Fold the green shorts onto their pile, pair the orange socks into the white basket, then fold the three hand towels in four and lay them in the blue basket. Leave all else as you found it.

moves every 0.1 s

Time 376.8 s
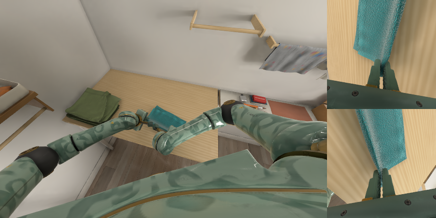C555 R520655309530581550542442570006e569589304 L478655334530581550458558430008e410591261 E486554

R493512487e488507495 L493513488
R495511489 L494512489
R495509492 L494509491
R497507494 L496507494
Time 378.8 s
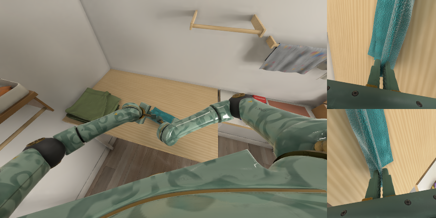C555 R525647318529582550542442570006e575582308 L483647343530581550458558430008e414588267 E486554

R510481516 L509481516500500500500
R510481516 L510480516
R510481515 L510480515
R510481515 L509480515
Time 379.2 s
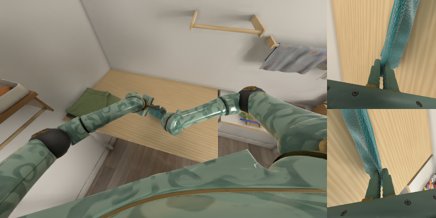C555 R529640324529582550542442570006e581576310 L487640349530581550458558430008e419583273 E486554

R510481515 L509481515
R510480515 L509480516
R510480515 L509480515
R509482514 L508481514
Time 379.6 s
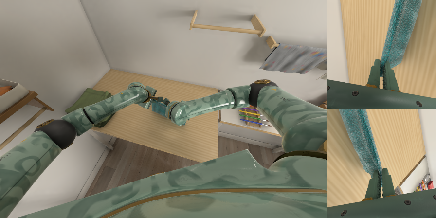C555 R534631331529582550542443570006e587570311 L492631357530581550458558430008e424579278 E486554

R508483513 L508482513
R507485511 L507485510
R506487509 L505487509
R504490506 L504490506
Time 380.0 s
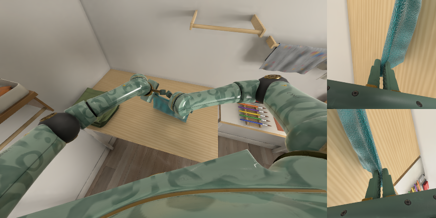C555 R536624336529582550542442570006e590566312 L494625361530581550458558430008e428575282 E486554

R503493504500500499500 L502493504
L501496502
hold
hold
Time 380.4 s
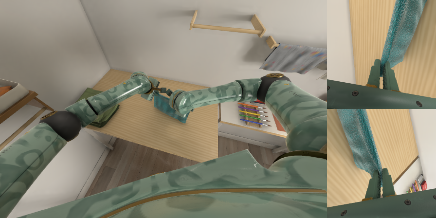C555 R537623337530582550542442570006e591564312 L495623362530581550458558430008e429574282 E486554

hold
hold
hold
hold
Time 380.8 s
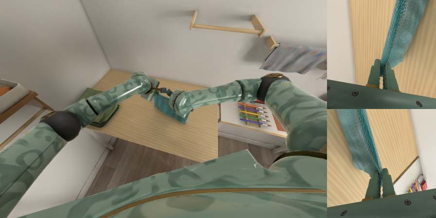C555 R537623337530582550542442570006e591564312 L495623362530581550458558430008e429574282 E486554

hold
hold
hold
hold
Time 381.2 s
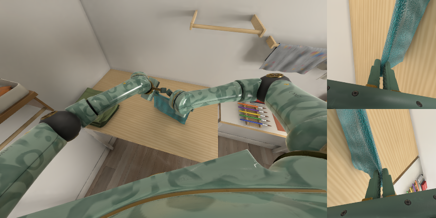C555 R537623337530582550542442570006e591564312 L495623362530581550458558430008e429574282 E486554

hold
hold
hold
hold
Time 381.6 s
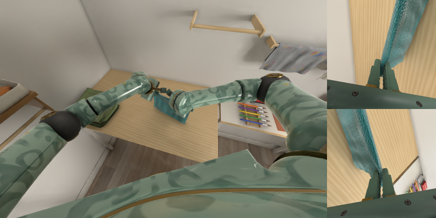C555 R537623337530582550542442570006e591564312 L495623362530581550458558430008e429574282 E486554

hold
hold
hold
hold
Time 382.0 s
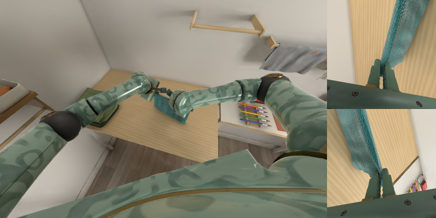C555 R537623337530582550542442570006e591564312 L495623362530581550458558430008e429574282 E486554

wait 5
R500501498 L499501498
R499503496 L498504497
R497505494 L496506495
R496507493500501500500 L495507494
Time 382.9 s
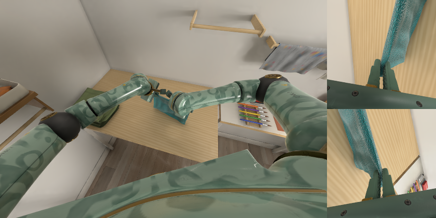C555 R537624336530582550542442570006e590565312 L495625361530581550458558430008e428575282 E486554

R495510491 L495509493500501500500
R494512489 L495511491
R494513489500501500500 L494513490
R493514488e489507501 L493514489500501500500
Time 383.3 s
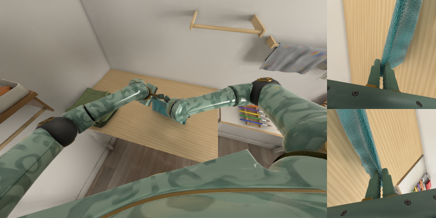C555 R534630332530581549543442570006e587569312 L492630357530581550457558431008e425578279 E486554

R493514488500501500500 L493514489
R493514488 L494515490500501500500
R494515488500501500500 L494515490
R494515488 L494515489500501500500
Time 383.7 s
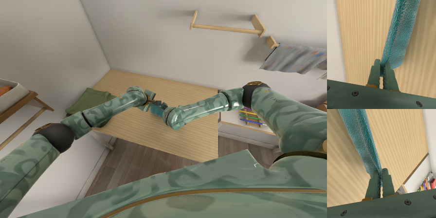C555 R531636327531581549543442569006e582573312 L489636353531581549456558431008e421581276 E486554

R493515488500501500500 L494514490
R493514488 L493515490500501500500
R494514488500501500500 L493515490
R493514488500501501500 L494514490500501500500
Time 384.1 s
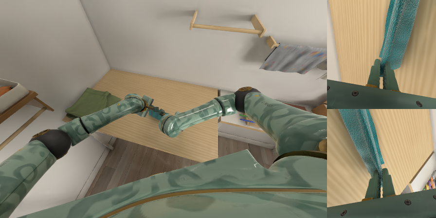C555 R528643322532581549544442568006e578578310 L487643348532581549456558432008e419584272 E486554

R493515488 L494515489
R493515488500501500500 L493515489
R494515488 L494515489500501500500
R493515488500501500500 L493515490
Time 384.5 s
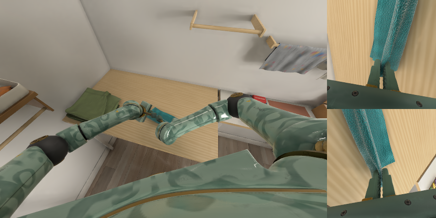C555 R525650317533581548545442568006e573583308 L484650344532581548455558432008e416587268 E486554

R493515488 L493514490
R493514488 L494514489500501500500
R494513488 L494513490
R495512490500501500500 L494513490
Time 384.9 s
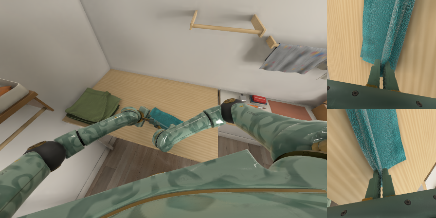C555 R522656312533581548545442567006e569587305 L481656339533581548454558433008e414590265 E486554

R495511491 L496511492
R496509493 L496509493500501500500
R497506494 L497507495
R498504496 L498504497
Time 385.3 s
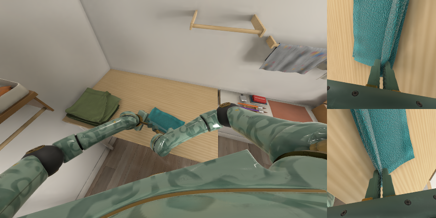C555 R520660309533581548546442567006e566590303 L480660336534581547454558433008e413592262 E486554

R499502498 L499502498
R500501499
hold
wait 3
R501499500500501500500
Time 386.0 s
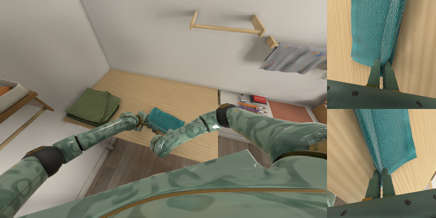C555 R520661308533581548546442567006e565591303 L480661336534581547454558433008e413592262 E486554

hold
hold
R500500500
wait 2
R500500500500500500516 L500500500500500501514
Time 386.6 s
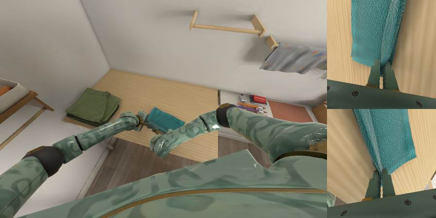C555 R520661308534581548546442567006e565591303 L480661336534581547454558433008e413592262 E486554

hold
hold
hold
L500499500
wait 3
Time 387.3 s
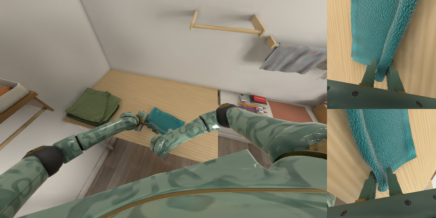C555 R520661308534581548547442567022e565591303 L479661336533582547453558433022e413592262 E486554

R498499495499500501500 L497500495
R495499491 L495500490499500501500
R492500487498499502500 L493500486498500501500
R490500484497499502500 L491500484497499501500
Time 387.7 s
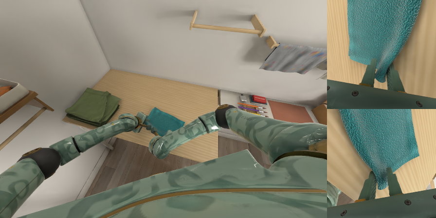C555 R518661305532583546547444568022e564592302 L478661333532583546453556432022e410592260 E486554

R492499484496499502500 L490499484496499503500
R494496486495499503505e499498502 L490496486495499504505
R497485489494499504500 L490485491494499504500e490487506
R500475491493498505508 L491474494492498504503
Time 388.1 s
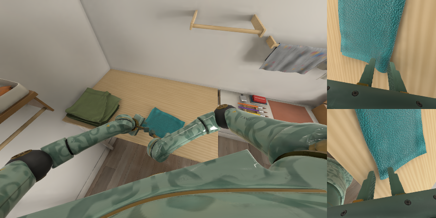C555 R515658299527587541548451572027e564591303 L473658327527587541451549428027e406589259 E486554

R502473493492498505500 L493471496492497505500
R504476495492497504500 L496475496493496504500
R504482499494494503500 L497481497494494502500
R504488502496492502503 L498487498495493500503
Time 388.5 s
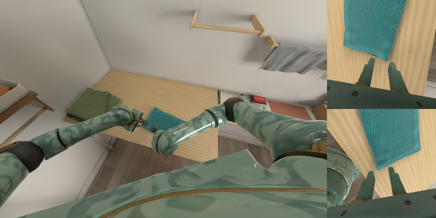C555 R516648297519593532547463580030e571586306 L470648325520592533454539420030e403583263 E486554

R504491505497491502500 L500490497496492500500
R505491507497491501500 L501491498496491500500
R506492509497491501500 L501492498496491499500
R507492510497490502500 L501492497496491499500
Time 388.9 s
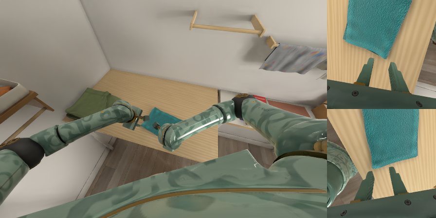C555 R518644300512595530536468588033e578582307 L470644324517594529465534413033e404582265 E486554

R507493513497490502500 L501492497497491500500
R508493514497491501504 L501493498497491500504
R509494516497491501500 L501494498496491499500
R509493517497490502500 L501494497496491499500
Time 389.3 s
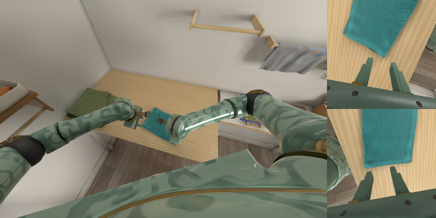C555 R521641306506596527524473593037e587577308 L471641323514595526477529407037e405581267 E486554

R509494518497490502500 L502494497497491499500
R509494518497491501500 L502494498497492500500
R509495519497491501500 L502495498496492500500
R508496520497491502504 L502496497496491499504
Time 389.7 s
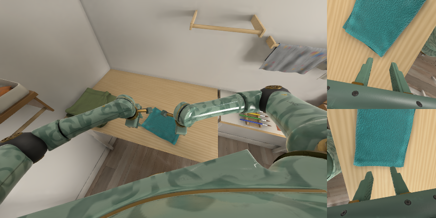C555 R525639315500598522511478597037e596571307 L471639322511597523490524403037e406580269 E486554

R509496519497490502500 L503496497496491499500
R508496519497490501500 L503496497497491499504
R508497519497491501500 L502496497497491500500
R508497518497491502500 L502497497496492500500
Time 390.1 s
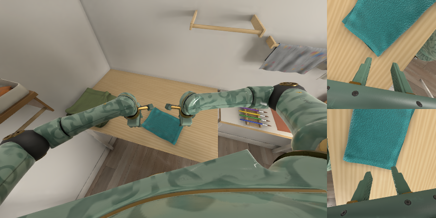C555 R529637323495598517497483599041e601567306 L472637321509598519504519402042e408579270 E486554

R507497517497491502500 L503498497496491499500
R507498517497491501503 L503498497497491499500
R506498515497490501500 L503498496497491499500
R505499514497490501500 L503499496496491499503
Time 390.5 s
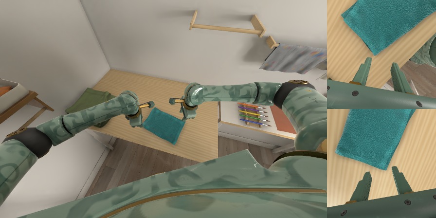C555 R532637330490599511484488598044e604565305 L474637320508599515517513402042e409579272 E486554

R504499513497491501500 L503499496497491499500
R503499512497491501500 L503499496498491499500
R502500511498490501500 L504500496499491498500
R501500511498490501503 L504500496499491498500
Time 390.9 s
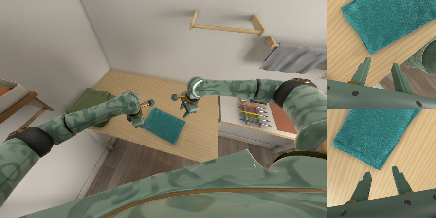C555 R533636336487599505470491595044e604564305 L475636318508599513531510405045e410579272 E486554

R500500511498490500500 L504500495499491498500
R499500511498490500500 L505500495500491498503
R497500511498491500500 L505501495500490498500
R497501511498491500500 L505501494499490498500
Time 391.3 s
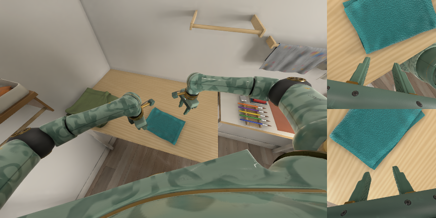C555 R533637340486599500458494590047e601564307 L477637316509599513542508410048e410580272 E486554

R496501511498490500500 L506501493499491497500
R496501511498490501500 L507502493500491497500
R494501511498490501500 L506502494500490498500
R494502511498491500503 L507502493499490498500
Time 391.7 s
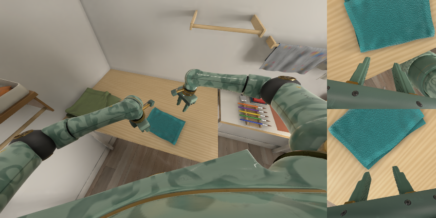C555 R531637346485599493443497582047e596565310 L480637313511598514557505418048e411581271 E486554

R493502511499491500500 L507502493499491498500
R492503510499490500500 L507503493500491498500
R493503510498491500500 L507503493500491498500
R494502509498492500500 L506503493500492498500
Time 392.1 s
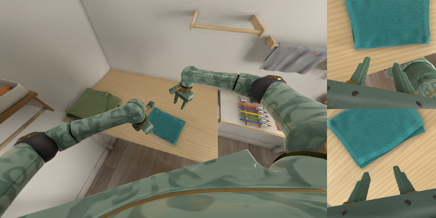C555 R528639350486598489433499574050e588566313 L482639311512598514567503426048e412583270 E486554

R494502507499493501500 L505503494500493498500
R494502505499494501500 L505502495500494498503
R496502504499496500500 L504501496500496499500
R497501503500497500500 L503501497500497499500
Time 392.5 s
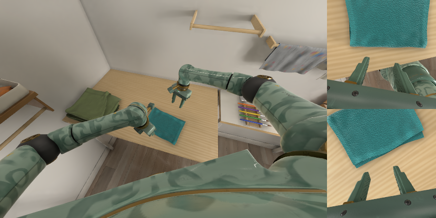C555 R525640353487598485426500567050e583567314 L485640308513598515575501433051e413585269 E486554

R498500502500498500500
hold
hold
L500500500
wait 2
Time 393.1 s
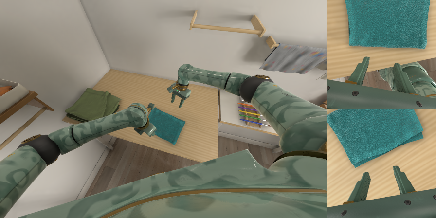C555 R525640354487598485424500565050e582567314 L485640308513598515576500435051e413585269 E486554

R497501497500499500500 L503501501500499500500
R493503495500498500500 L506503504500498500500
R489506492500497500500 L509506506500497500500
R486508491500495500500 L511509508500495500500
